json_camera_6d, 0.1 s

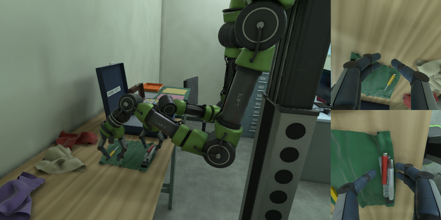R -70 182 1041, -4 95 31, 98 10 -15, 42, tips 0 -30 146, 12 29 147, -12 29 147. L -206 183 822, -5 93 37, -100 -2 -10, 23, tips 0 21 145, 12 -19 147, -12 -19 147. Base. Camera 1356, 5 -95 -31
{"right": {"position": [-0.070, 0.182, 1.041], "rotation": [0.175, -0.298, 0.938, 0.984, 0.095, -0.153], "gripper": 0.042, "thumb": [0.000, -0.030, 0.146], "index": [0.012, 0.029, 0.147], "middle": [-0.012, 0.029, 0.147]}, "left": {"position": [-0.206, 0.183, 0.822], "rotation": [0.083, 0.369, -0.926, -0.995, -0.018, -0.097], "gripper": 0.023, "thumb": [0.000, 0.021, 0.145], "index": [0.012, -0.019, 0.147], "middle": [-0.012, -0.019, 0.147]}, "base": [0.000, 0.000, 0.000]}

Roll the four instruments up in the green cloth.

{"right": {"position": [-0.071, 0.192, 1.044], "rotation": [0.175, -0.297, 0.939, 0.984, 0.096, -0.153], "gripper": 0.042, "thumb": [0.000, -0.030, 0.146], "index": [0.012, 0.029, 0.147], "middle": [-0.012, 0.029, 0.147]}, "left": {"position": [-0.206, 0.183, 0.822], "rotation": [0.083, 0.369, -0.926, -0.995, -0.018, -0.097], "gripper": 0.023, "thumb": [0.000, 0.021, 0.145], "index": [0.012, -0.019, 0.147], "middle": [-0.012, -0.019, 0.147]}, "base": [0.000, 0.000, 0.000]}
